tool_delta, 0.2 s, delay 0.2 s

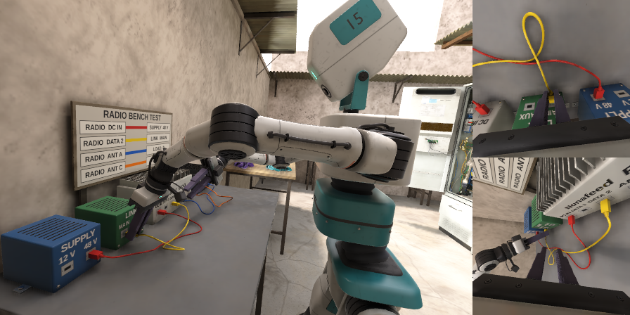R -154 264 839, -48 50 -72, 28 87 41, 26. L -284 351 664, -40 91 10, -24 0 -97, 14. Base. Camera 397, 1 14 99, 100 -8 0

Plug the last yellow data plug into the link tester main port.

R500500500 L488500505500500500486 B500500500
